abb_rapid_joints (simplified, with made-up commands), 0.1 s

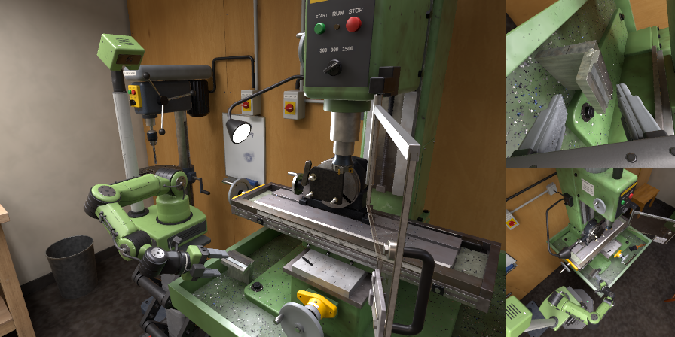R joints -12 -79 -120 97 0 54 -13, -70 -373 106, 88 -24 -40, 35 -25 90, 60. Torso joints 247. Camera -621 -1016 695, 71 63 -30, 66 -75 -2
MoveAbsJ [-12.0,-79.1,-120.4,97.2,-0.1,54.0,-13.2], v10, fine, tool0;
g_MoveTo 59.8;
Set_torso [246.6];

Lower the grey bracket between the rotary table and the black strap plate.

MoveAbsJ [-11.9,-79.2,-120.4,97.2,-0.1,54.0,-13.1], v10, fine, tool0;
g_MoveTo 56.3;
